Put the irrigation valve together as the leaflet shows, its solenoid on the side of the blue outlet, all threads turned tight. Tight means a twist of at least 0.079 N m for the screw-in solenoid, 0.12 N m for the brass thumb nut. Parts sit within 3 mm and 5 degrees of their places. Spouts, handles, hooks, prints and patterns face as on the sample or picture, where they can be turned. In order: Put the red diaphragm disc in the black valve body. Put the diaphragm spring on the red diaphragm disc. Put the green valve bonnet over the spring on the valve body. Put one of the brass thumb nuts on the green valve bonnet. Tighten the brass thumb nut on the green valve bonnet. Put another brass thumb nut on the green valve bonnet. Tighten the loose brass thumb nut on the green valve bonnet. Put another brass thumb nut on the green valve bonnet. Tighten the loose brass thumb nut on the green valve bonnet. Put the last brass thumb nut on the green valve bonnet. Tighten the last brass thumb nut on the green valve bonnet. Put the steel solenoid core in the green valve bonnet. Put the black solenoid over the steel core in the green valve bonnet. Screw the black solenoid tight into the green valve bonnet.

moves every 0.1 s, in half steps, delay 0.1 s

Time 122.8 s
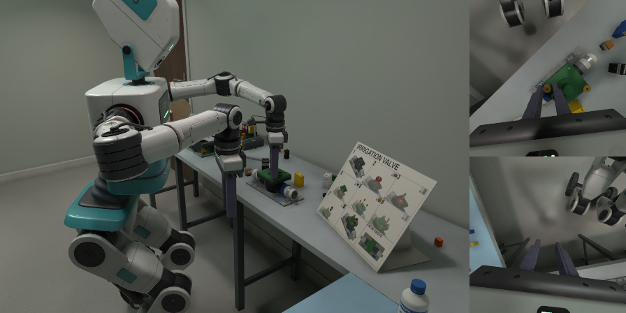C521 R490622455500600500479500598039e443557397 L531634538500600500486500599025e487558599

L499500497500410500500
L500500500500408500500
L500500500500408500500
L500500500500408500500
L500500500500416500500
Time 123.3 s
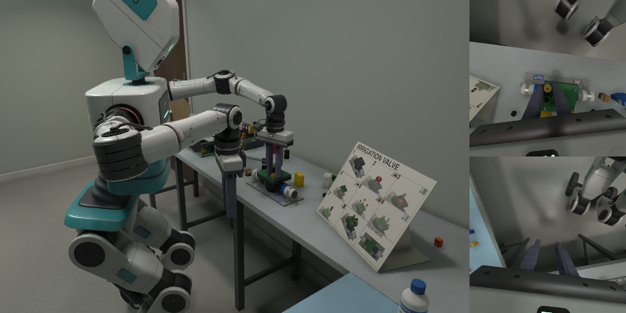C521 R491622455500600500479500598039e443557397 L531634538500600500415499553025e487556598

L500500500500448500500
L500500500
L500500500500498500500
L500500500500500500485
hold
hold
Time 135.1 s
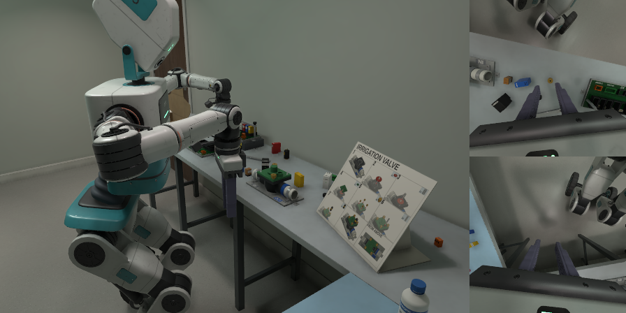C521 R490622455500600500479500598039e442557397 L483636617500600500416500554040e426563666

L497560505502466501500
L499534502501474498500
L500514500
L501504498500498500500
hold
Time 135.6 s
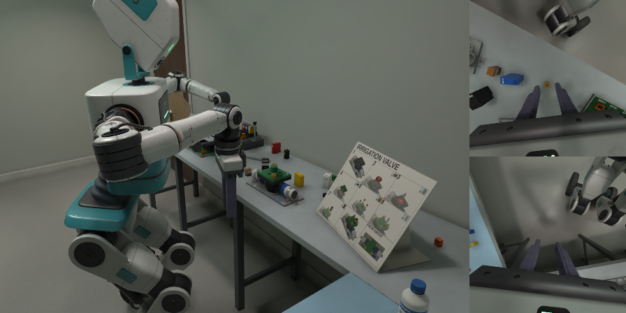C521 R490622455500600500479500598039e443557397 L482645617500600500407500538040e427565666

L500500500
hold
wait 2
L502510501
L502522501
L502534501
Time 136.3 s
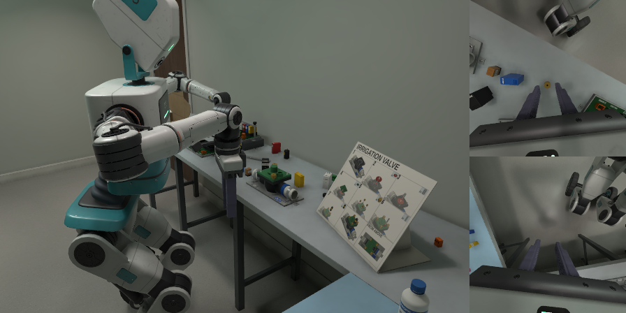C521 R490622455500600500479500598039e443557397 L482647617500600500407499538040e427566666

L502540501
L502532501
L500520500e504498498
L500510500e502494497
hold
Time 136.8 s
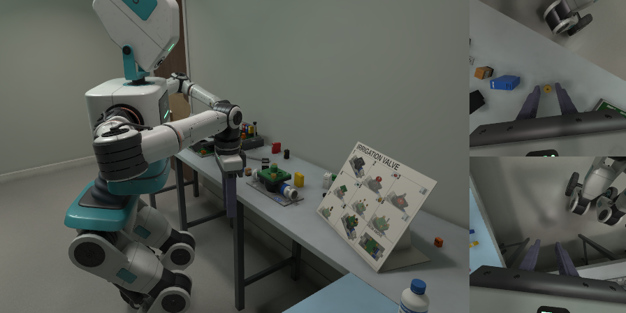C521 R491622455500600500479500598039e443557397 L483655618499600500407499538040e429566665

hold
L498500499500500500475
hold
L500500500
hold
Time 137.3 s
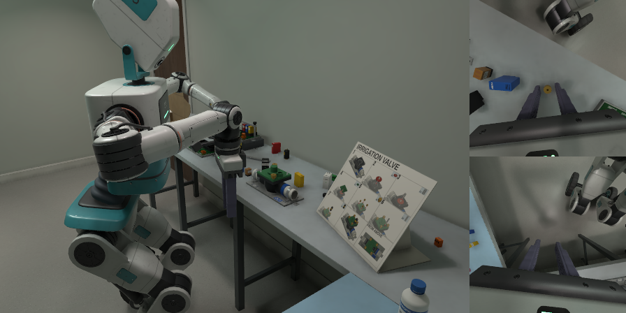C521 R491622455500600500479500598039e443557397 L483655617500600500407500538019e429566665

hold
hold
L500482500500500500495
L501460498
L502432497
L505410492500498500500
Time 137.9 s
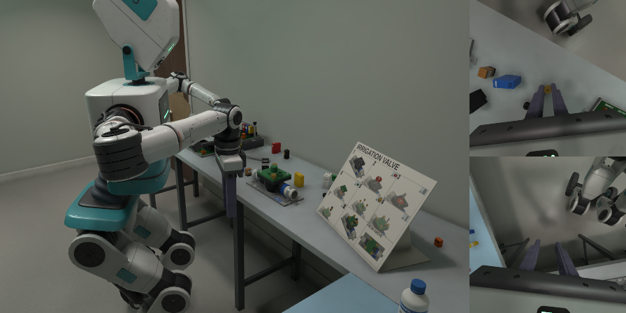C521 R491622455500600500479500598039e443557397 L483649617500600500407500538018e428565666

L513404477500488500500
L521410461500478500500
L532424444500470500500e562458478
L541442429500466500500e583454464
L548464419500464500500e589456455
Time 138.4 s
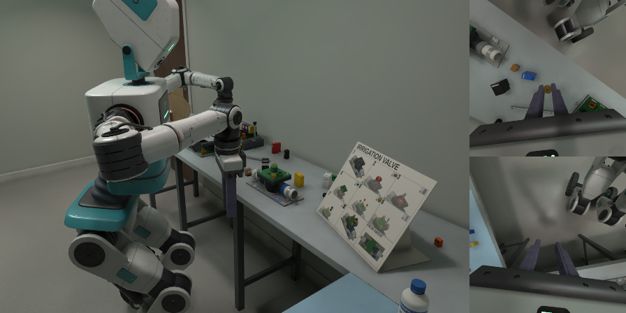C521 R490622455500600500479500598039e443557397 L489625607500600501402500520018e441556661

L551482411498462499500
L552492410498462499500
L552498410498462499500
L553500408498462499500
L552502410498464499500e569484423
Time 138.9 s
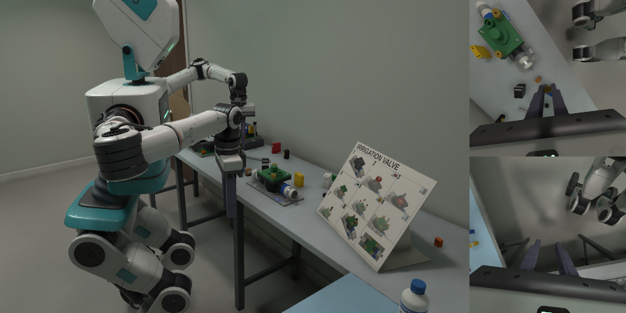C521 R491622455500600500479500598039e443557397 L503621582500600501401500483018e465548643

L552502410498464499500e562486419
L553500411499462497500e555490416
L552504412499462497500e549496415
L548510419499464497500
L531522449498470499500
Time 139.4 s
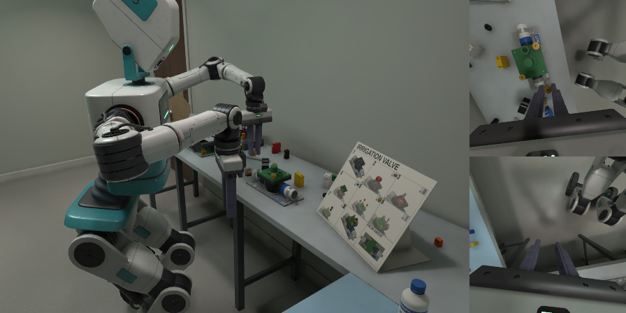C521 R490622455500600500479500598039e443557397 L517622557499600501414500450018e480546618

L514530478498470499500
L505520496499444497500
L503506499501414498500
L500500500500400500500
L499500502500398500500e496480495
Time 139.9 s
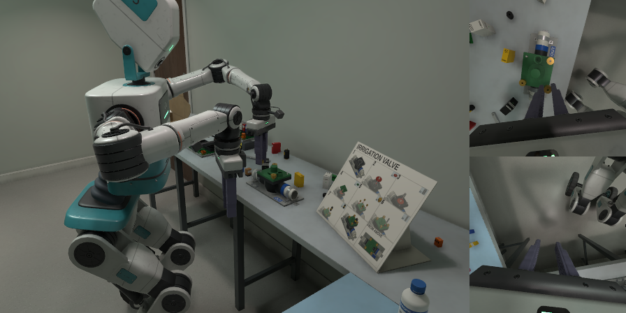C521 R490622455500600500479500598039e443557397 L520627552500600500455500411018e482547615

L499500502500398500500
L500498500500398500500
L502500501500398500500
L500500500500398500500
L500500500500398500500
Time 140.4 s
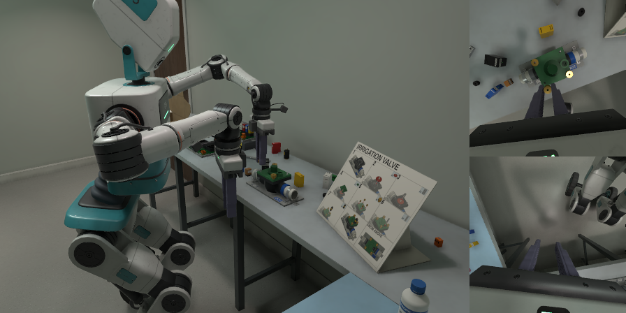C521 R491622455500600500479500598039e443557397 L520627552500600500549500413018e481542613

L500498500500398500500
L500500500500398500500e495478490
L500500500500406500500
L500498500500442500500
hold
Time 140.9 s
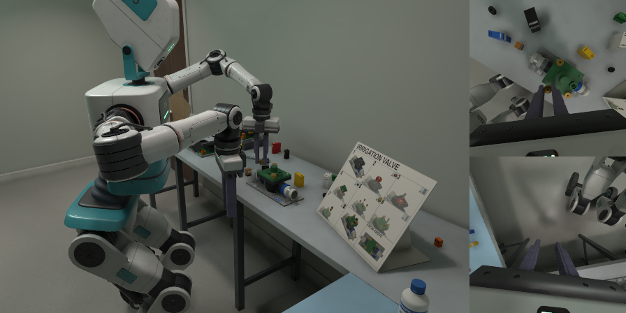C521 R490622455500600500479500598039e443557397 L520627552500600500599500486018e479538611

hold
L500500500500500500500
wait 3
L499506504
L499510509
L501512510
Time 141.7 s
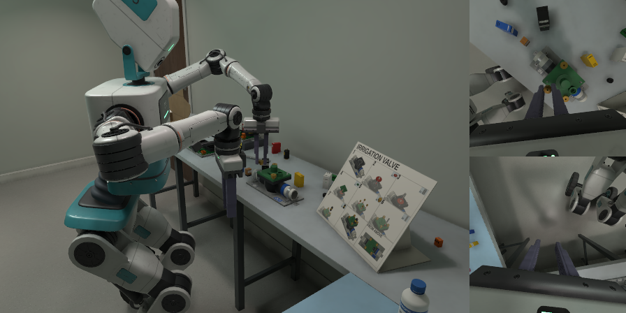C521 R491622455500600500479500598039e443557397 L520628553500600500599500489018e479538612

L501512510
L501514506
L501516503
L500518500
L498518499
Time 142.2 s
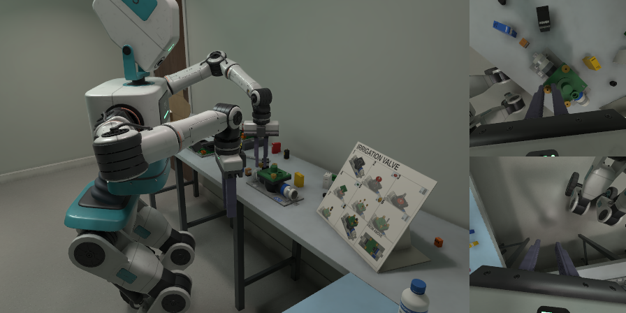C521 R491622455500600500479500598039e443557397 L520632554500600500599500489018e480540613

L500518500501500498500
L500516500
L500510500
hold
hold
L499504502502542501500
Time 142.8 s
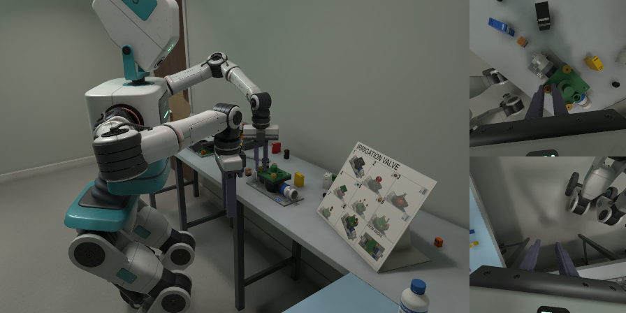C521 R490622455500600500479500598039e443557397 L520635554501600500599499489018e481541612

L499504502502586501500
L499504502501600503500
L499504502501600503500
L499502502500600500500
L499502502500602500500e501510506
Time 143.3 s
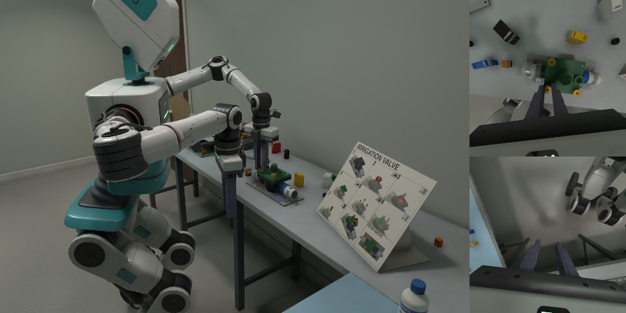C521 R490622455500600500479500598039e443557397 L520635554500600500562500421018e481546615

L499502502502602501500
L499502502502600501500
L499502502502600501500
L499502502502600501500
L499502502502600501500
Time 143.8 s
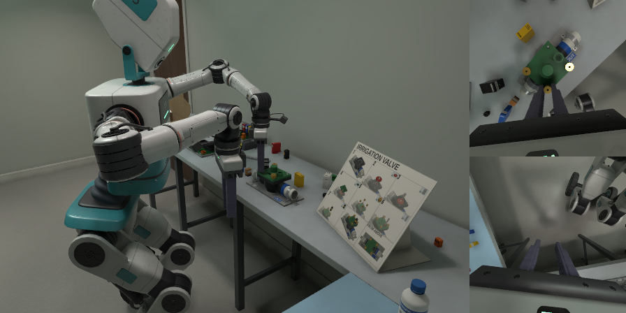C521 R490622455500600500479500598039e443557397 L520635554501600500470501405018e482549616

L499502502502600501500
L499502502502600501500e501508503
L499502502502600501500
L499502502502600501500
L499502502502600501500
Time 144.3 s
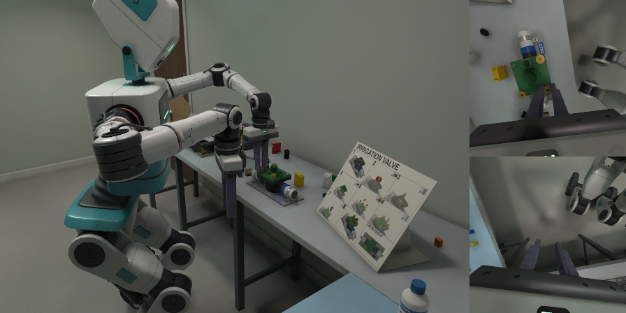C521 R490622455500600500479500598039e443557397 L520635554501600500404501471018e482553617

L499502502502600501500
L499502502501600503500e500502500
L499502502501600503500
L499502502502600501500
L499502502502600501500
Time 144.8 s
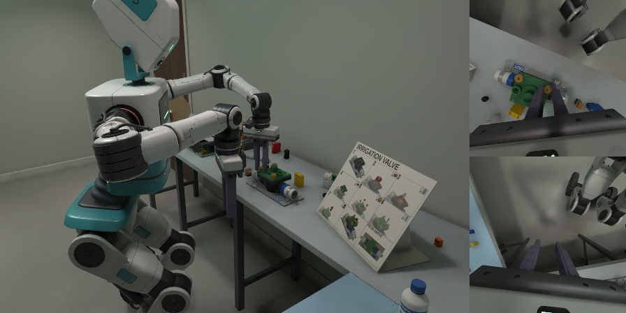C521 R490622455500600500479500598039e443557397 L520635554500600500421500562018e482555618

L499502502502600501500
L499502502502600501500
L499502502502600501500
L499500502502600501500e500500500
L499500502502600501500
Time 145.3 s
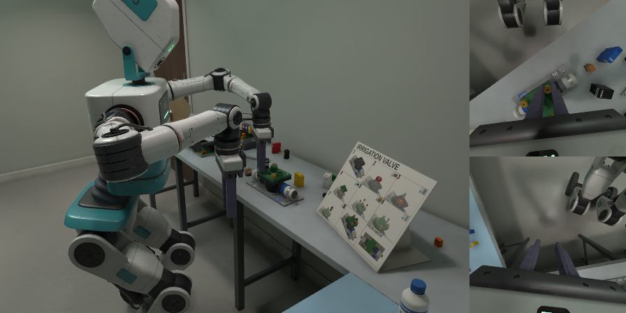C521 R491622455500600500479500598039e443557397 L520635554500600500506500600018e482557618

L499500502502600501500
L499500502502594501510
L499500502500558500507
hold
L500500500
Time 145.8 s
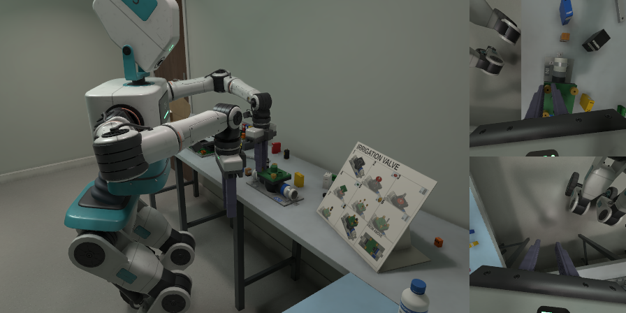C521 R491622455500600500479500598039e443557397 L520635554500600500572500569028e482559619

hold
L501494498
L501490498
L500492500
hold
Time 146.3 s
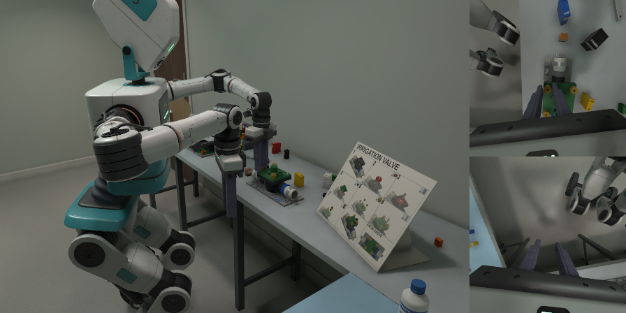C521 R490622455500600500479500598039e443557397 L520634554500600500572500570025e482558619

hold
hold
L500500500500454500500
L500500500500408500500
L500500500500394500500e501488496
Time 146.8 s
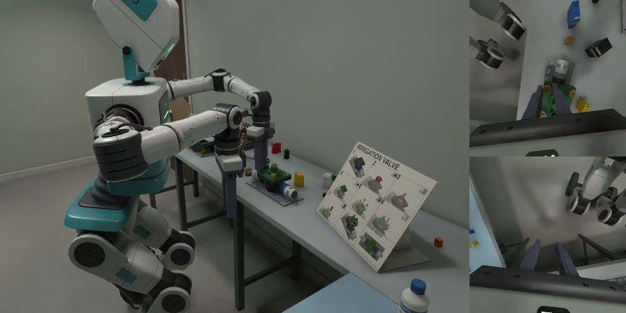C521 R491622455500600500479500598039e443557397 L520634554500600500544500590025e482558619

L500500500500394500500
L500500500500394500500
L500500500500392500500
L500500500500392500500
L500500500500392500500e498488499
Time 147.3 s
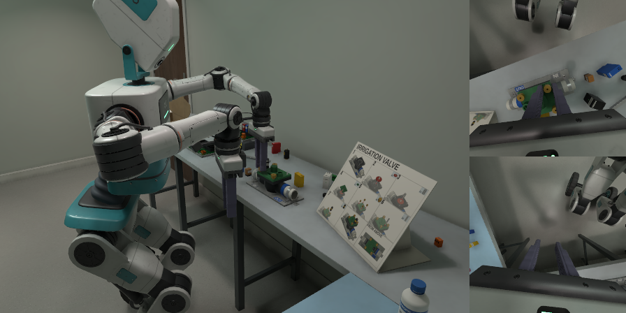C521 R490622455500600500479500598039e443557397 L520634554500600500445500584025e482555618

L500500500500392500500
L501500498499394497500
L500502500498394499500e499484494
L500500500500392500500
L500498500500392500500
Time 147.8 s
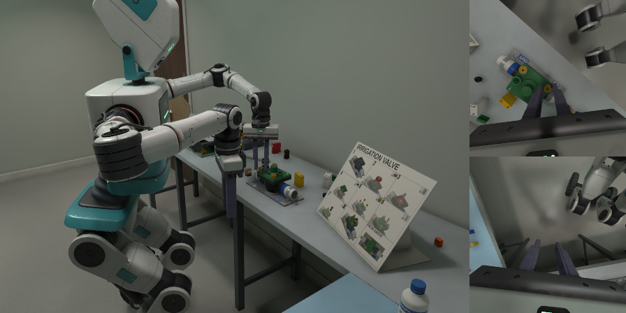C521 R490622455500600500479500598039e443557397 L520634554500600501400500496025e482551617

L500500500498392499500
L500500500498392499500
L500500500500394500500
L500500500500394500500
L500500500500392500500
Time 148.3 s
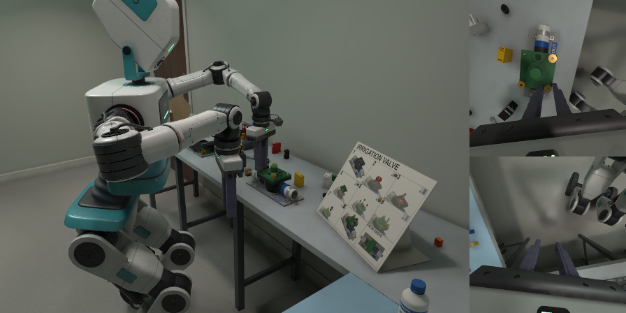C521 R491622455500600500479500598039e443557397 L520634554500600500452500412025e482549616

L500500500500392500500e497482493
L500500500500392500500
L498500499500394500500
L500500500500394500500
L500500500500392500500
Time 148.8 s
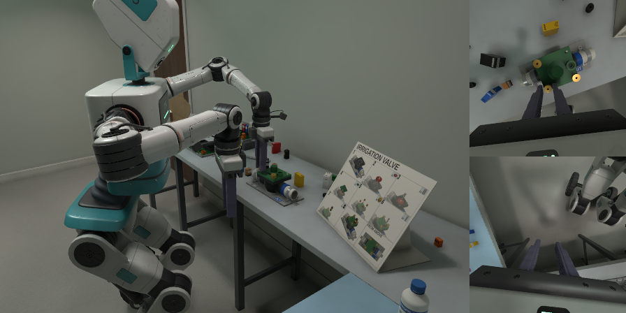C521 R490622455500600500479500598039e443557397 L520634554500600500551500414025e481545614

L500498500501392498500
L500498500501392498500e496476488
L500500500500392500500
L500500500500394500500
L500500500498402499500
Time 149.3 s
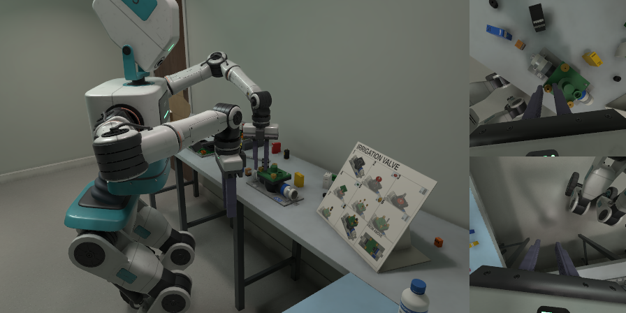C521 R491622455500600500479500598039e443557397 L520634554500600501600500500025e480540611

L500500500498438499500
L500500500500478500500
L500500500
L500500500500502500489
hold
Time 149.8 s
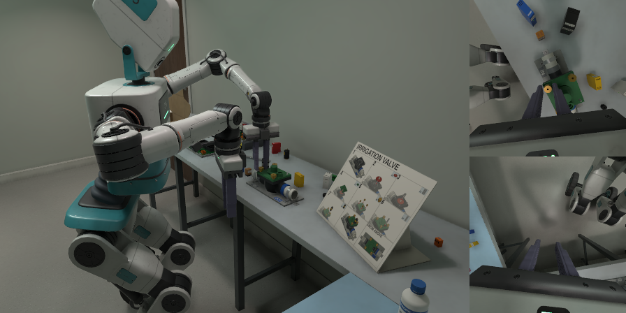C521 R490622455500600500479500598039e443557397 L520634554501600500596499528025e480538611

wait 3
L500500500500500500495
hold
hold
L498500499502546501500
L498500499502592501500
L498500499499606502500
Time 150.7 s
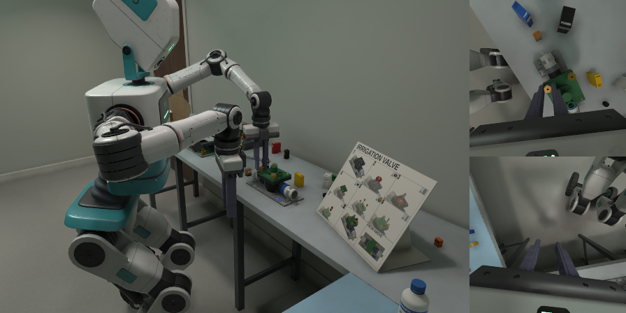C521 R491622455500600500479500598039e443557397 L520634554501600501600499503018e480540612

L498500499499606502500e502516511
L498500499499608502500
L498500499502608501500
L498500499502608501500
L497500501499608502500
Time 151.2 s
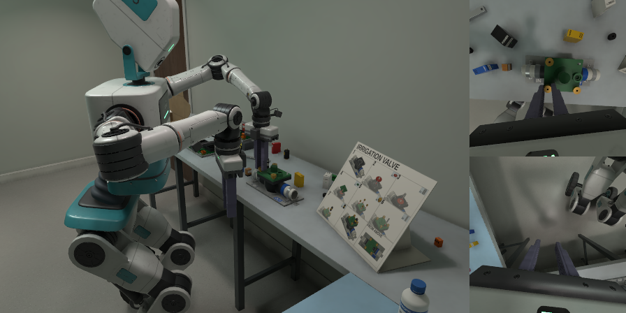C521 R491622455500600500479500598039e443557397 L520634554501600501554500416018e481545614

L497500501499606502500
L497500501500606500500e502510504
L497500501502608501500
L497500501502608501500
L497500501502608501500
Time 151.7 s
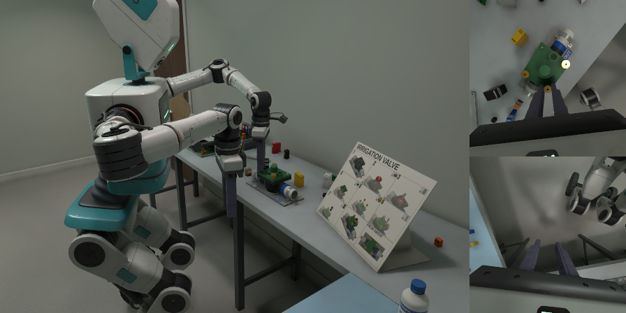C521 R491622455500600500479500598039e443557397 L520634554501600500455501410018e482549616

L497500501502608501500
L499500502502608501500
L499500502501606503500e501508503
L499500502501606503500
L499500502502608501500
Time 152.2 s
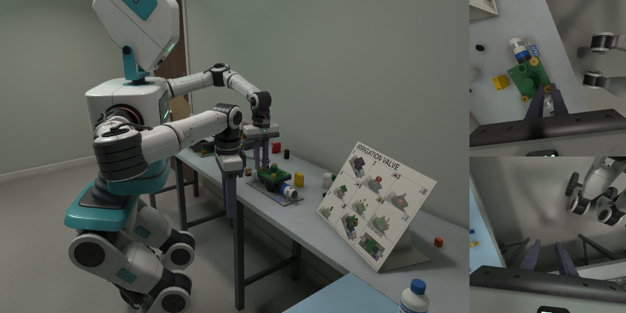C521 R491622455500600500479500598039e443557397 L520634554500600500400500492018e482552617

L499500502500608500500
L499500502500608500500
L499500502502608501500e500504500
L499500502502606501500
L499500502502606501500
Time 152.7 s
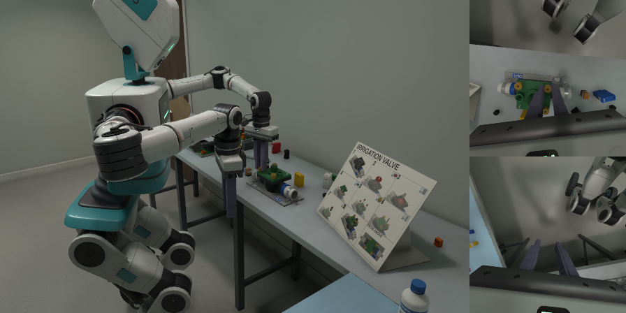C521 R490623455500600500479500598039e443557397 L520634554500600500443500582018e482555618

L499500502502608501500
L499500502502608501500
L500500500502608501500e501502498
L500500500502608501500
L500500500500600500510
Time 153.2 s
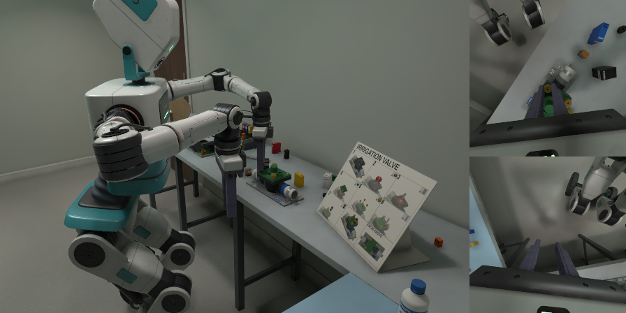C521 R491622455500600500479500598039e443557397 L520634554500600500541500591018e483557618

L500500500500560500507
L500500500500520500500
hold
hold
hold
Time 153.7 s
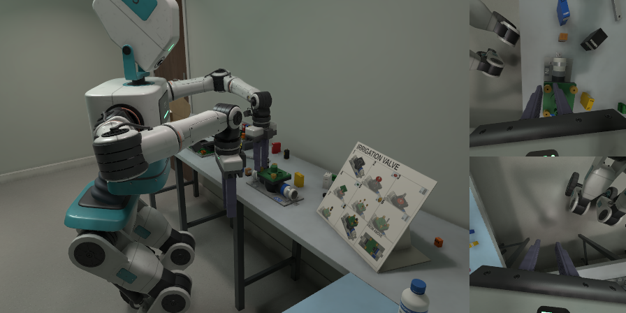C521 R490622455500600500479500598039e443557397 L520634554500600500572500569025e483558619

hold
hold
L500500500500454500500
L500500500500408500500
L500500500500394500500e499488497
L500500500500392500500
